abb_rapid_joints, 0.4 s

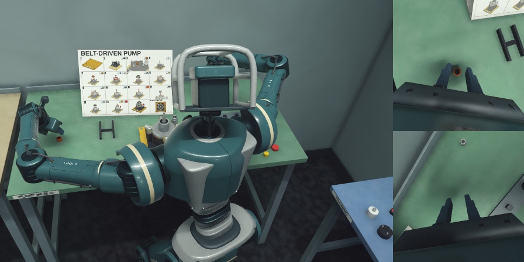R joints 111 55 -124 85 -99 74 92, 543 -438 94, 18 -32 -93, -88 -47 -1, 30. L joints 79 50 -85 64 -75 61 -43, 623 326 56, 33 -38 -86, -76 -65 0, 34. Torso joints 350. Base. Camera -550 465 1082, 59 -44 -68, -54 -84 7
T_ROB_R: MoveAbsJ [110.8,55.2,-124.1,85.1,-99.0,73.9,92.5], vmax, fine, tool0;
T_ROB_R: g_MoveTo 30.2;
T_ROB_L: MoveAbsJ [79.4,50.3,-84.8,63.6,-74.7,60.7,-42.7], vmax, fine, tool0;
T_ROB_L: g_MoveTo 34.3;
Set_torso [349.5];
Set_base [0.0,0.0,0.0];

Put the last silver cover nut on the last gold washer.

T_ROB_R: MoveAbsJ [103.6,57.2,-121.7,67.9,-104.3,65.0,77.2], vmax, fine, tool0;
T_ROB_L: MoveAbsJ [79.4,50.3,-84.8,63.7,-74.7,60.8,-42.7], vmax, fine, tool0;
